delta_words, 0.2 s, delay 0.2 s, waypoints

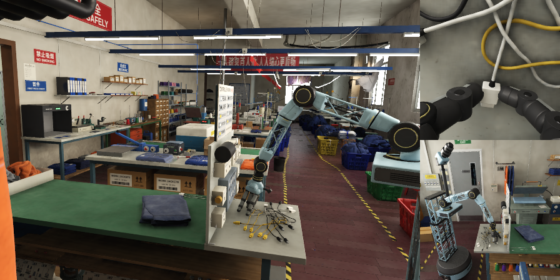R 275 679 1766, -13 98 14, -54 5 -84, 16, tips 0 -20 175, 30 112 167, 0 19 176, -30 108 171. Base. Camera 702, 0 15 99, 100 -3 0

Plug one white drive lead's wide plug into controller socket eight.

R right 1 up 18 tipaway 0 close 14t500515494i500487508m500476490r500501500 B500500500
